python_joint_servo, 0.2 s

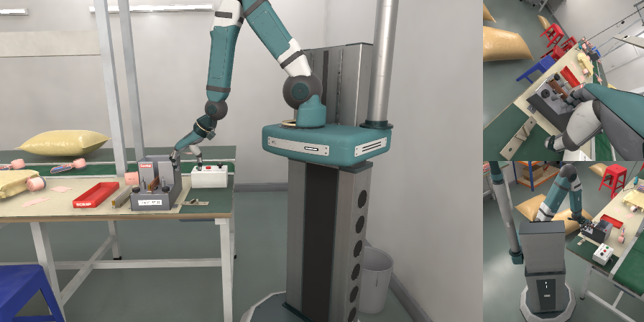R joints 60 26 145 -29 -17, 262 -335 139, -13 -12 -98, 69 -72 0, 64, tips 15 8 124, 21 85 125, 4 88 126. Torso joints 667. Base. Camera 787 543 419, -64 -72 -25, -74 67 -2
arm.servo_j([1.040, 0.449, 2.526, -0.498, -0.292])
arm.gripper.move(0.064)
arm.move_thumb(0.015, 0.008, 0.124)
arm.move_index(0.021, 0.085, 0.125)
arm.move_middle(0.004, 0.088, 0.126)
torso.move(0.667)
base.move(0.000, 0.000, 0.000)

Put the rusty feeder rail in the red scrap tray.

arm.servo_j([1.026, 0.467, 2.440, -0.458, -0.304])
arm.gripper.move(0.042)
arm.move_thumb(0.015, 0.020, 0.124)
arm.move_index(0.021, 0.073, 0.125)
arm.move_middle(0.004, 0.076, 0.126)
